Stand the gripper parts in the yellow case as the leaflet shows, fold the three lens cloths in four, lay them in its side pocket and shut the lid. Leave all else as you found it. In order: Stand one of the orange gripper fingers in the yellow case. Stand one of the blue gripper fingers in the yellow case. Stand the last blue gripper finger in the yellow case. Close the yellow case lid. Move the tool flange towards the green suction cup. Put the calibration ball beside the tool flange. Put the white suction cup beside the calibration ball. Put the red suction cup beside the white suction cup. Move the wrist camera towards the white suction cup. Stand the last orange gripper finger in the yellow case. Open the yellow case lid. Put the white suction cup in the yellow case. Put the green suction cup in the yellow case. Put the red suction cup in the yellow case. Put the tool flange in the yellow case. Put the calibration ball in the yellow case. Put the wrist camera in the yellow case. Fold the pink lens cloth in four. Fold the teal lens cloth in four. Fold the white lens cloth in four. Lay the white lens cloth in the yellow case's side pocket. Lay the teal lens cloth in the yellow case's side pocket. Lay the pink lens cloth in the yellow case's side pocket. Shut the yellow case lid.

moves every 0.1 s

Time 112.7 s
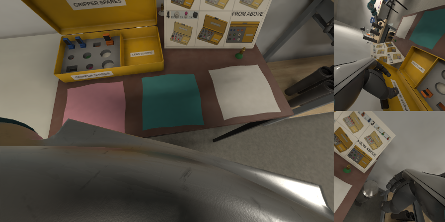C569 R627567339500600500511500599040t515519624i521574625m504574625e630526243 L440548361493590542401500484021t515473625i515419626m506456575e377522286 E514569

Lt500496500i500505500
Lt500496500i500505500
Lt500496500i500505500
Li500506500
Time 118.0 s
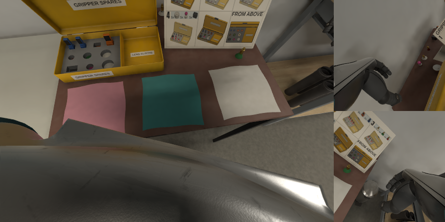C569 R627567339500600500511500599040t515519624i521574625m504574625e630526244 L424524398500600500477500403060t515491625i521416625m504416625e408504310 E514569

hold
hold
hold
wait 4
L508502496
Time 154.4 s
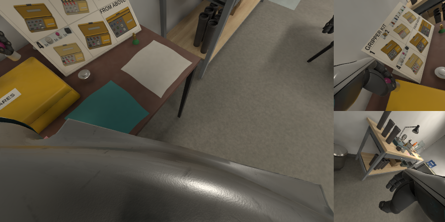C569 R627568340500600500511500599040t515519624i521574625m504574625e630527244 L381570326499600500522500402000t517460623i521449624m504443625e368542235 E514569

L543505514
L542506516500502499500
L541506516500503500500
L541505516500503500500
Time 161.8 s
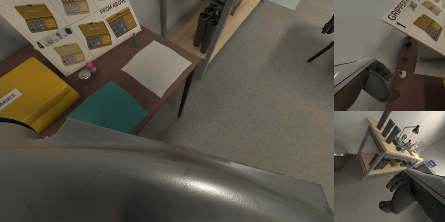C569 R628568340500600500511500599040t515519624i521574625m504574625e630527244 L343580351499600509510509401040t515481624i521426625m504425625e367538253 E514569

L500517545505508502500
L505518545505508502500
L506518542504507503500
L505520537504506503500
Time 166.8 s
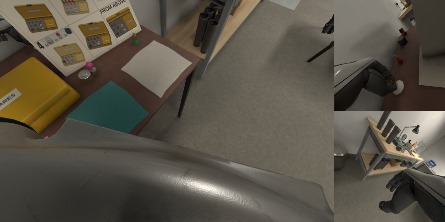C569 R627568340500600500511500599040t515519624i521574625m504574625e630527244 L345605375497598517496517402005t516464624i522442625m504445625e377538286 E514569

L500488499
L500475497
L498466488
L497464478500499499500
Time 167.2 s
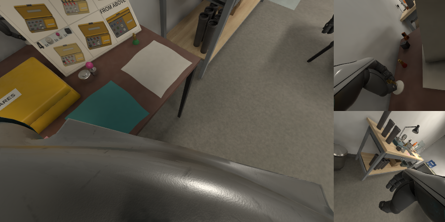C569 R627568340500600500511500599040t515519624i521574625m504574625e630527244 L345594372497598517496517402005t516464624i522442625m504445625e374533280 E514569

L495469468500498499500
Re500500501 L494475461500497500500e484497449
L494477458500496500500e489497450
L497477457500497500500e493495450
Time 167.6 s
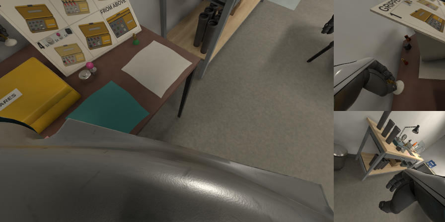C569 R628568340500600500511500599040t515519624i521574625m504574625e630528244 L343583356496598518501518402005t516464624i522442625m504445625e367532260 E514569

L506480458500498499500
L516484460
L527488464500502499500
L534492467499503500500
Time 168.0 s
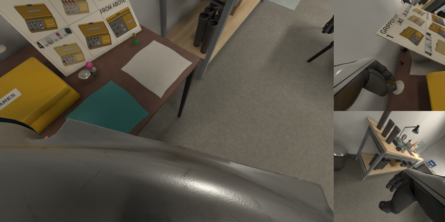C569 R627568340500600500511500599040t515519624i521574625m504574625e630528244 L351576339496598518501518402005t516464624i522442625m504445625e367529239 E514569

L537494470499503500500
L539495472499504499500e507495468
L541496475500504499500e508497471
L544497480500504499500e507496478
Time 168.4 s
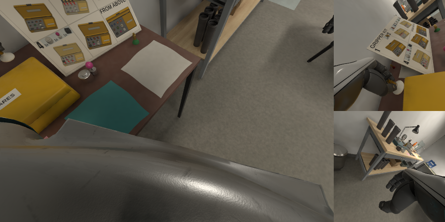C569 R627568339500600500511500599040t515519624i521574625m504574625e630527244 L367574328496598518497518402005t516464624i522442625m504445625e370526225 E514569

L547501490499504499500e503495490
L547503499499505499500e499497503
L547506506499505499500e496500512
L547507510500504499500e494503518
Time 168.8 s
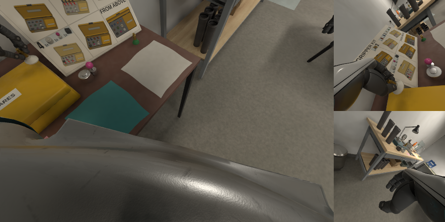C569 R627568340500600500511500599040t515519624i521574625m504574625e630528244 L387575328498598518491517402005t516464624i522442625m504445625e370525224 E514569

L548507511500504499500t501490497i499508498m501504499e493505523
L547507511500504499500e493507527
L547507511500504500500e494508533
L546507513500503500500e496508540
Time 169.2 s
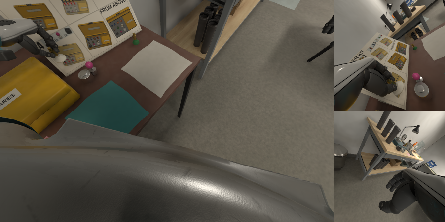C569 R627568340500600500511500599040t515519624i521574625m504574625e630528244 L408578333499598518485518403005t516464624i521443626m504446626e367527236 E514569

L544510516
L542512520
L540514524
L538516525500499500500
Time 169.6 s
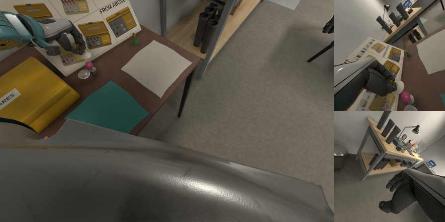C569 R627568339500600500511500599040t515519624i521574625m504574625e630528244 L425584342500598518485518403005t516464624i521443626m504446626e367530258 E514569

L535520524
L531525521500499500500
L520531514500499500500
L508534506
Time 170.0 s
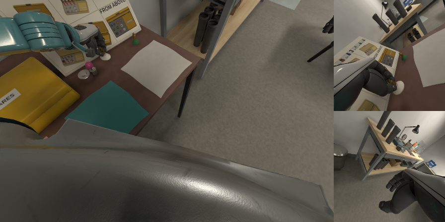C569 R627568339500600500511500599040t515519624i521574625m504574625e630528244 L436595350499598517487517402005t516464624i521443626m504446626e372534277 E514569

L501530501
L500522500
L500511500
hold
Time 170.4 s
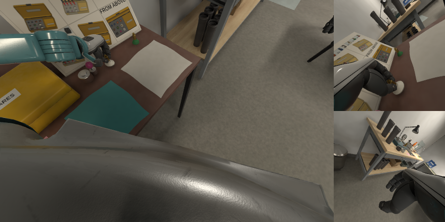C569 R627568339500600500511500599040t515519624i521574625m504574625e630528244 L436603350499598518487517402005t516464624i521443626m504446626e374536280 E514569

L500500499
hold
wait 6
L500501501
L500502501
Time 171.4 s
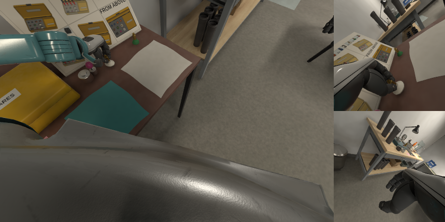C569 R627568339500600500511500599040t515519624i521574625m504574625e630528244 L436603350499598518487517402005t516464624i521443626m504446626e374536280 E514569

L500503500
L500503499
L500503500
L500501500
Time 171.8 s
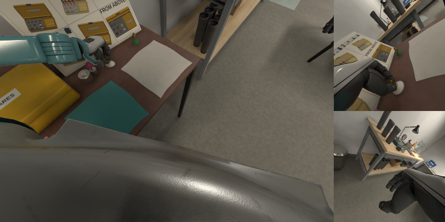C569 R627568339500600500511500599040t515519624i521574625m504574625e630528244 L436604350499598518487517402005t516464624i521443626m504446626e374536281 E514569

L500500500
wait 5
Lt502490497
Lt501495499i499503499m500501499
Lt499500500i500499500m500499500
Lt500501500
Lt500502500i500499500m500498500
Lt500502500i500498500m500498500
Lt500503500i500497500m500496500
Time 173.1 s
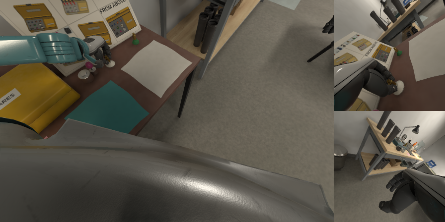C569 R627568339500600500511500599040t515519624i521574625m504574625e630528244 L436604350499598518487517402010t515467625i521440626m504443626e374536281 E514569

Lt500508500i500491500m500489500
Lt500511500i500488500m500486500
Lt500508500i500491500
hold
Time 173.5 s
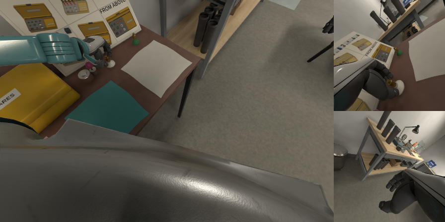C569 R627568339500600500511500599040t515519624i521574625m504574625e630528244 L436604350499598518487517402033t515477625i521429626m504429626e374536281 E514569

hold
hold
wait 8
L500488500
L498476499
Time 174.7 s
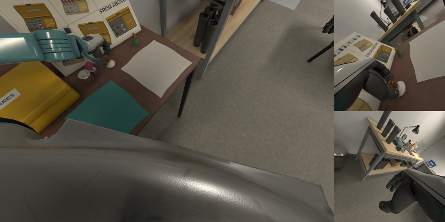C569 R627568339500600500511500599040t515519624i521574625m504574625e630528244 L436601350499598518487518402034t515477625i521428626m504429626e374536280 E514569

L491468494
L482466488498500501500
L473471483497501501500
L467478479497501500500
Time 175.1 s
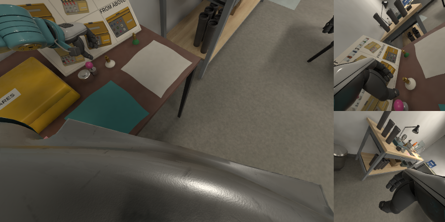C569 R627568339500600500511500599040t515519624i521574625m504574625e630528244 L427588344499599515486515402034t515478625i521428626m504429626e369531269 E514569

L463482477497501500500
L462483478497501501500
L460486481e497494453
L458489484498499500500
